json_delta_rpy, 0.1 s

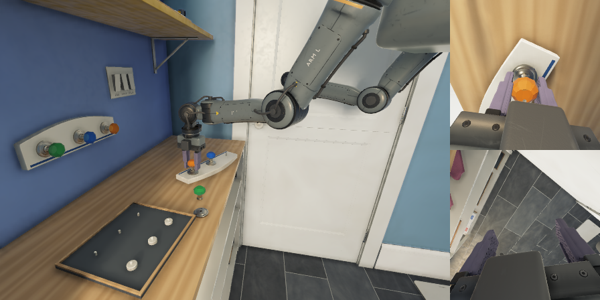R 543 -154 158, 0 0 -100, 0 -100 0, 94. L 529 381 52, 0 0 -100, 84 54 0, 37. Base. Camera -170 708 405, 77 -53 -35, -56 -83 2

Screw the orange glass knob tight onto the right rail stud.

{"left": {"position": {"x": -0.2, "y": -0.1, "z": -0.5}, "rotation": {"roll": 0.2, "pitch": 0.1, "yaw": -11.7}, "grip": 0.29}}
